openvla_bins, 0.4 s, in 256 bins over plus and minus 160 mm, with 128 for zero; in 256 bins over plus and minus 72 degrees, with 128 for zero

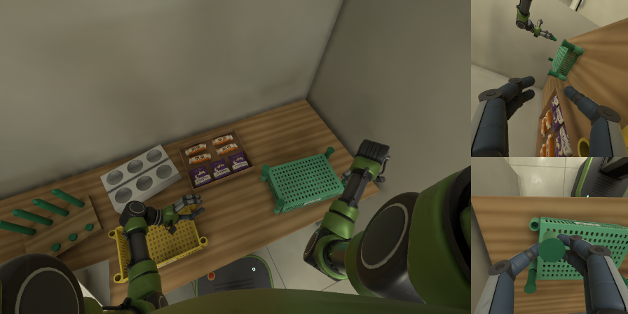R 474 85 882, -9 55 83, -87 36 -33, 17, tips 0 -17 144, 12 19 146, -12 15 145. L -144 190 840, 93 -29 22, 8 75 65, 45, tips 0 32 145, 12 -31 147, -12 -31 146. Base. Camera 973, 0 -51 -86

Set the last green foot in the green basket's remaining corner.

137 135 143 128 129 127 4 128 128 128 128 129 128 128 129 128 128 128 128 128 128 128 93 128 128 128 128 128 128 128 128 128 128 128 128
